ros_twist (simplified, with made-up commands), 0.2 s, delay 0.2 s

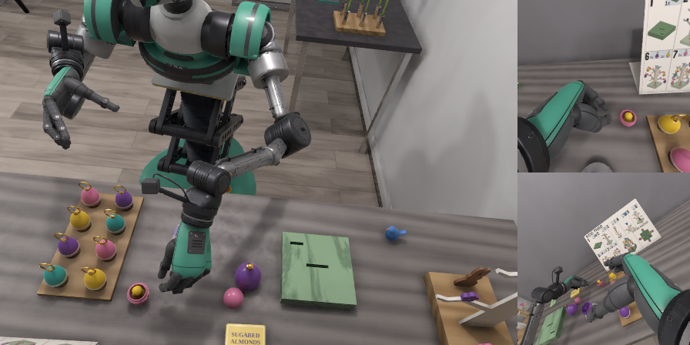R 537 -32 250, 36 87 -33, 93 -37 2, 96, tips 15 -12 123, 21 106 124, 4 106 125, -13 107 122, -28 104 102. L 753 189 90, 23 -45 -86, -89 -47 1, 1, tips 15 -35 124, 16 -59 126, 6 -44 74, -10 -40 66, -21 -39 59. Camera 979 367 750, -63 -7 -77, -21 97 9

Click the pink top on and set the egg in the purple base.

right_twist: {linear: {x: 0.000, y: 0.000, z: 0.000}, angular: {x: 0.00, y: 0.00, z: 0.00}}
right_gripper: {position: 0.096}
right_thumb: {thumb_x: 0.000, thumb_y: 0.000, thumb_z: 0.000}
right_index: {index_x: 0.000, index_y: 0.000, index_z: 0.000}
right_middle: {middle_x: 0.000, middle_y: 0.000, middle_z: 0.000}
right_ring: {ring_x: 0.000, ring_y: 0.000, ring_z: 0.000}
right_little: {little_x: 0.000, little_y: 0.000, little_z: 0.000}
left_twist: {linear: {x: -0.019, y: 0.104, z: 0.003}, angular: {x: 0.17, y: 0.11, z: 0.16}}
left_gripper: {position: 0.042}
left_thumb: {thumb_x: 0.000, thumb_y: 0.053, thumb_z: 0.001}
left_index: {index_x: 0.002, index_y: -0.058, index_z: 0.001}
left_middle: {middle_x: 0.000, middle_y: 0.000, middle_z: 0.000}
left_ring: {ring_x: 0.000, ring_y: 0.000, ring_z: 0.000}
left_little: {little_x: 0.000, little_y: 0.000, little_z: 0.000}
